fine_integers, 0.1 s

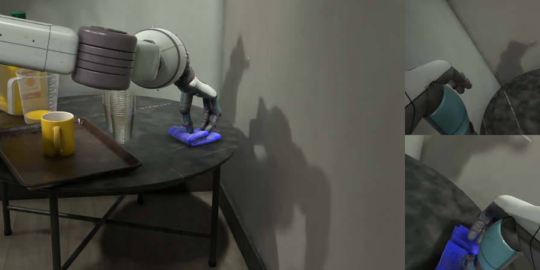R 1011 -292 432, -1 0 -100, 99 -14 -1, 31, tips 21 32 153, 30 83 154, 6 84 154. L 790 100 855, 14 0 -99, -99 0 -14, 119, tips 21 14 152, 30 -130 154, 6 -130 154. Camera -138 -1476 1001, 66 67 -34, 72 -69 4
101119,-29179,43237,-23681,-20547,106,3104,2134,3218,15302,2962,8313,15437,605,8410,15411,78980,9973,85535,-21521,21464,-1535,11900,2139,1352,15194,2993,-12960,15360,582,-13011,15448

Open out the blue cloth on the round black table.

100897,-29192,43125,-23682,-20552,102,2350,2126,3564,15304,2964,7894,15429,604,8066,15411,78992,9994,85527,-21523,21464,-1534,11900,2135,1351,15194,2995,-12960,15360,582,-13011,15448
